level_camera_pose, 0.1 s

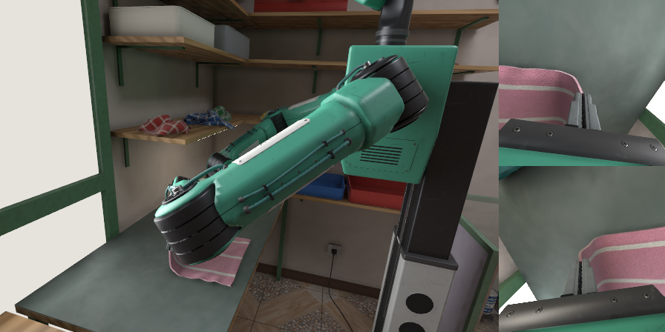R -160 486 995, -31 95 1, 91 30 -29, 3. L -216 487 749, -26 95 15, -94 -29 17, 3. Base. Camera 1387, 1 28 96, 100 -5 0
R460621499469595501591530471003 L446622437474595515406471517003 B500500500

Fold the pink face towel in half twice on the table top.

R467618497460591504587540471004 L453619436464592517409461515004
